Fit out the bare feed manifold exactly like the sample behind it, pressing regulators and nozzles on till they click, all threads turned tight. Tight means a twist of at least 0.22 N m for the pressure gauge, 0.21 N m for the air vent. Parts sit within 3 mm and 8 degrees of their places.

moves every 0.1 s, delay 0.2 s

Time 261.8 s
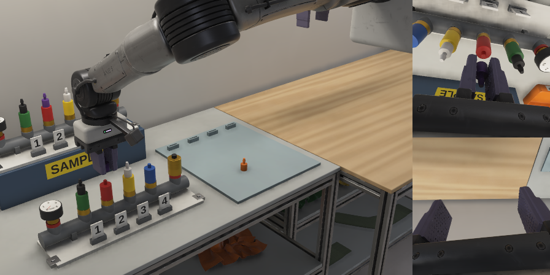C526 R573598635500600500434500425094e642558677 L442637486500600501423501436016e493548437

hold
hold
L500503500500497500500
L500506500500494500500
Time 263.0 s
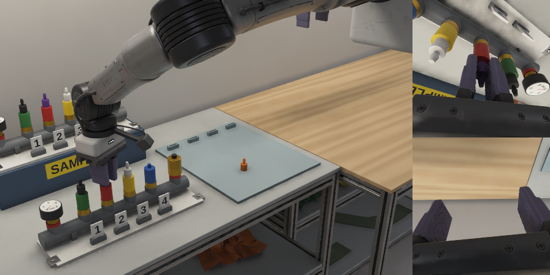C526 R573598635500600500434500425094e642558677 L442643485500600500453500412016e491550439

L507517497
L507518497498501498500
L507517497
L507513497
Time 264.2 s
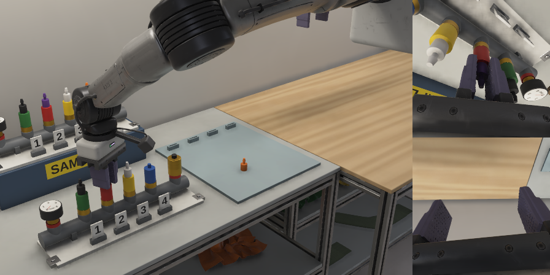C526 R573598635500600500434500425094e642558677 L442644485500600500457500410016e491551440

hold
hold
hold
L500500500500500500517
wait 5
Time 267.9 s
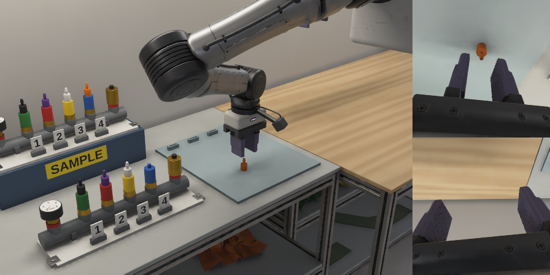C526 R573598635500600500434500425094e642558677 L518654539500600500423500436033e481576474

L500519500
L501524500
L500522500
L500518500
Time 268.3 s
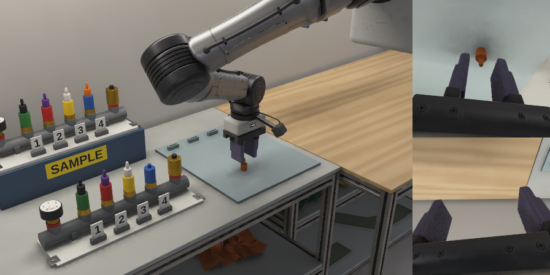C526 R573598635500600500434500425094e642558677 L518660539500600500423500436033e482578474

L500513500
L500507500
hold
hold
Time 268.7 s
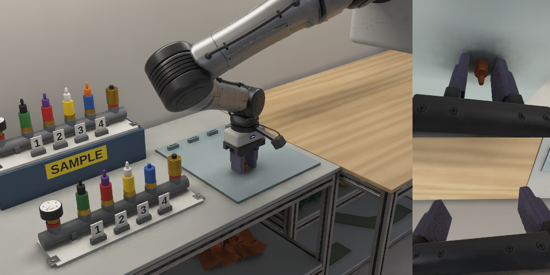C526 R573598635500600500434500425094e642558677 L518666539500600500423500436033e483582476

L500500500500500500467
hold
hold
hold
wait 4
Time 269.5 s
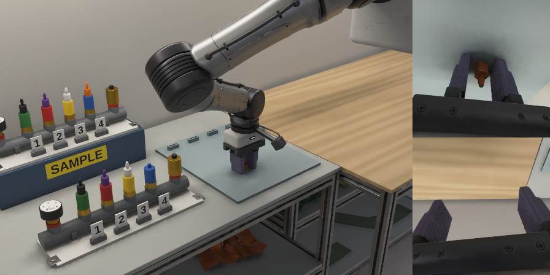C526 R573598635500600500434500425094e642558677 L518667539500600500423500436027e483582476

hold
hold
L499498500
L498487499
L495474496
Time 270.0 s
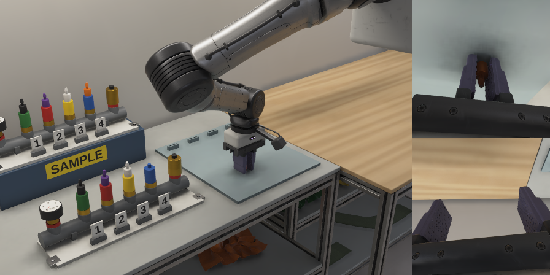C526 R573598635500600500434500425094e642558677 L518667539500600500423500436016e483582476

L486465490
L477462485e494467475
L469465480
L465470477
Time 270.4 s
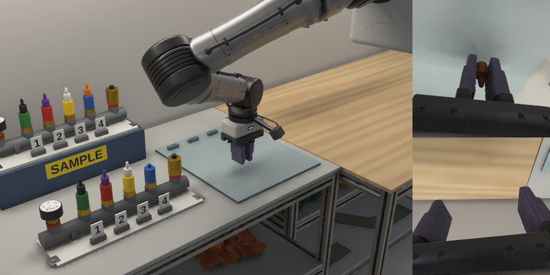C526 R573598635500600500434500425094e642558677 L515657538500600500423500436016e482577471

L463475475
L461478474
L459482473
L458484473
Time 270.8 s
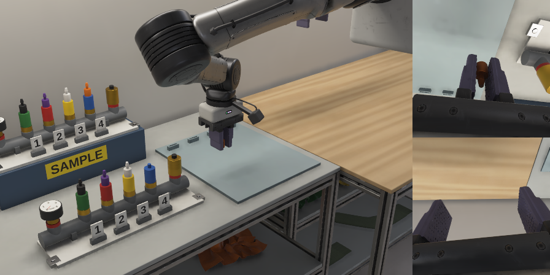C526 R573598635500600500434500425094e642559677 L501644528500600500423500436016e483562457

L458487472
L458490472
L459494473
L462497475
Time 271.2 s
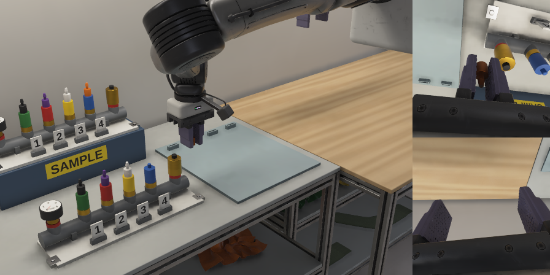C526 R573598635500600500434500425094e642559677 L484637517500600500423500436016e488553444

L468502479
L474507483
L483510489
L490511494
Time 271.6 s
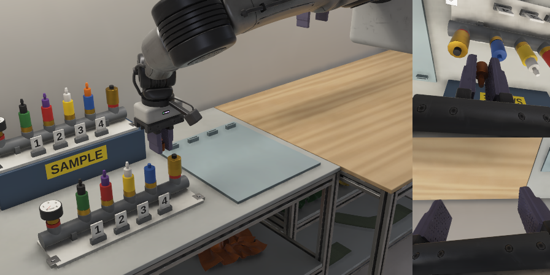C526 R573598635500600500434500425094e642559677 L468636506500600500423501436016e492550439

L496508497
hold
hold
hold
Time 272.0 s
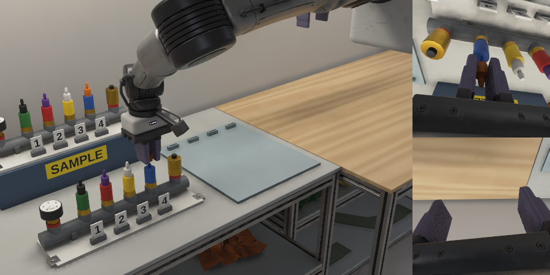C526 R573598635500600500434500425094e642559677 L463640503500600500423500436016e491550439

L501503501500503500500
L501506501500507500500
L500506501500513500500
L500504500500517500500
L500503500500519500500
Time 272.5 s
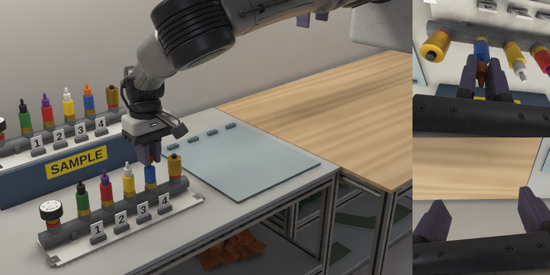C526 R573598635500600500434500425094e642559677 L463641503500600500420500440016e491551440

L501504500500520500500e498498502
L502508499500517500500
L503512498499513499500
L504514497499508499500
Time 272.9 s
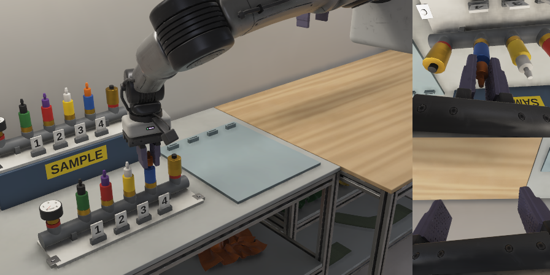C526 R573598635500600500434500425094e642558677 L463642503500600500407500463016e491551440

L505515497
L506517496499500499500
L507518496498500498500
hold
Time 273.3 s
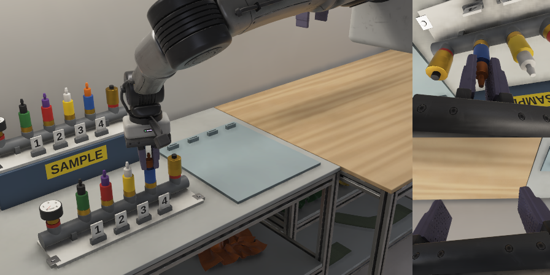C526 R572598635500600500434500425094e642558677 L463643503500600500403500476016e490551441

L506513496
L505509497499500499500
L503505498499499500500
L502501499500499500500
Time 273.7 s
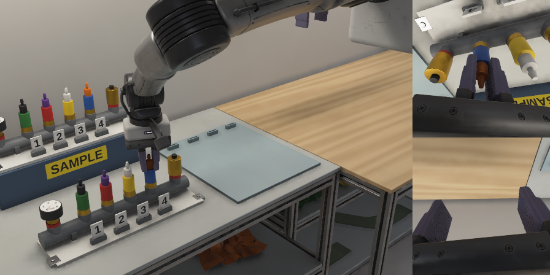C526 R572598635500600500434500425094e642558677 L463644503501600500403501476016e490551441

L500498500
L500497500
hold
hold
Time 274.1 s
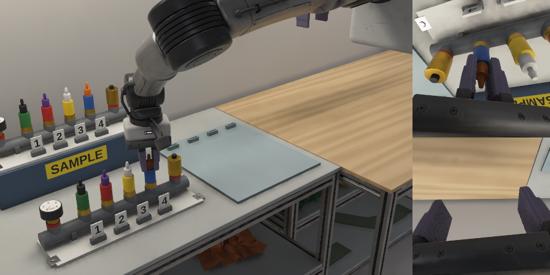C526 R573598635500600500434500425094e642559677 L463644503500600500403500476016e490552441

L500500500500500500500
hold
hold
hold
L500500500500500500534
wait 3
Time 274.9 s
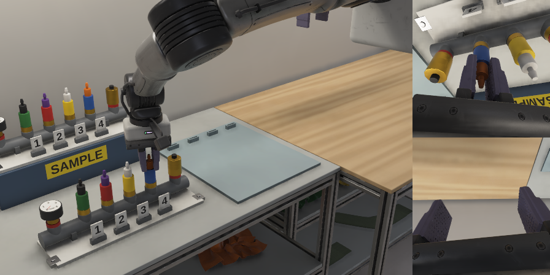C526 R573598635500600500434500425094e642558677 L463644503500600500403500476016e490551441

hold
hold
hold
hold
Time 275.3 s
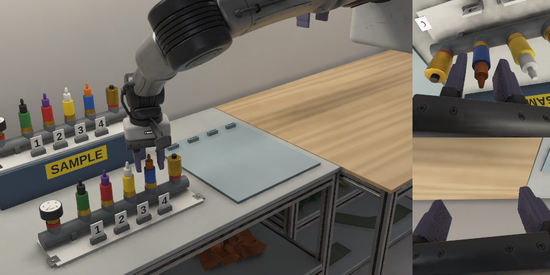C526 R573598635500600500434500425094e642558677 L463644503500600500403500476043e490551441

L500495500
L500483500
L500470500
L500461500
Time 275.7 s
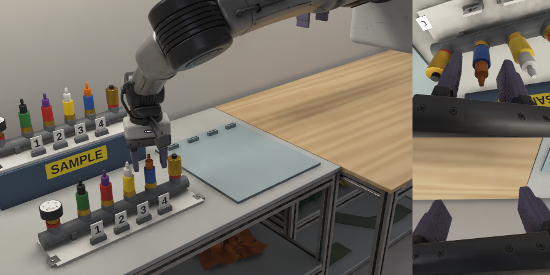C526 R573598635500600500434500425094e642558677 L463643503500600500403500476050e490551441

L500457500
L500458499
L500463500
L500469500
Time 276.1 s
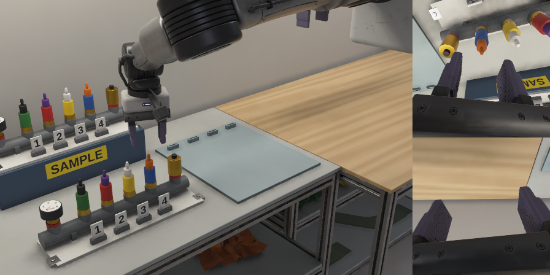C526 R573598635500600500434500425094e642558677 L463626503500600500403500476050e494547436

L500474500
L500480500
L500487500
hold
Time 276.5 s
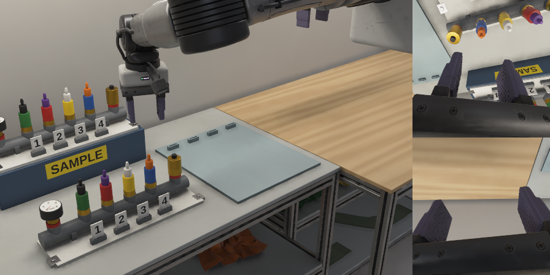C526 R573598635500600500434500425094e642558677 L463613503500600500403500476050e497543432

hold
hold
L500500500
hold
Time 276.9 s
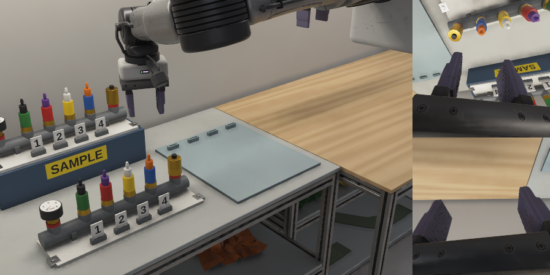C526 R573598635500600500434500425094e642558677 L463611503500600500403500476050e497543432

hold
hold
hold
hold
